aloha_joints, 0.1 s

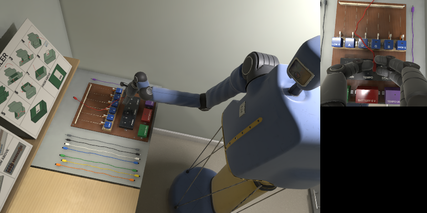R joints 7 17 -6 110 66 -103 44, 703 -409 144, 34 -5 -94, -16 -99 -1, 4, tips 0 -12 158, 15 11 160, -15 17 159. Torso joints 933. Base. Camera 615 561 1557, -9 -55 -83, -99 -3 12
[0.127, 0.296, -0.109, 1.921, 1.144, -1.803, 0.760, 0.02, 0.000, -0.012, 0.158, 0.015, 0.011, 0.160, -0.015, 0.017, 0.159, 0.933, 0.000, 0.000, 0.000]

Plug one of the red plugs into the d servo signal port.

[0.113, 0.303, -0.120, 1.929, 1.142, -1.809, 0.775, 0.00, 0.000, -0.010, 0.157, 0.015, 0.008, 0.158, -0.015, 0.016, 0.158, 0.933, 0.000, 0.000, 0.000]
